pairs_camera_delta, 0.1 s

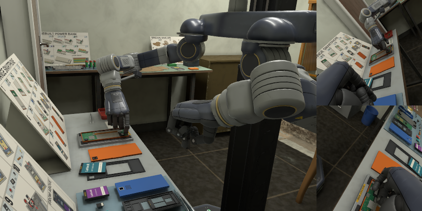R -126 85 915, -1 90 43, 36 40 -84, 31, tips 15 15 108, 16 79 109, 6 43 74, -10 40 66, -22 39 59. L 58 81 552, -26 81 52, 62 55 -56, 0, tips 21 -44 80, 17 -48 124, 6 -44 75, -10 -40 66, -22 -39 60. Base. Camera 380, 3 -95 -30

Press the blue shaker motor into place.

R: position x=+0 y=+1 z=+0 grip=+1 thumb thumb_x=+0 thumb_y=-1 thumb_z=+0 index index_x=+1 index_y=-1 index_z=+0 middle middle_x=+0 middle_y=+0 middle_z=+0 ring ring_x=+0 ring_y=+0 ring_z=+0 little little_x=+0 little_y=+0 little_z=+0 | L: thumb thumb_x=+0 thumb_y=+0 thumb_z=+0 index index_x=+0 index_y=+0 index_z=+0 middle middle_x=+0 middle_y=+0 middle_z=+0 ring ring_x=+0 ring_y=+1 ring_z=+1 little little_x=+0 little_y=+1 little_z=+1
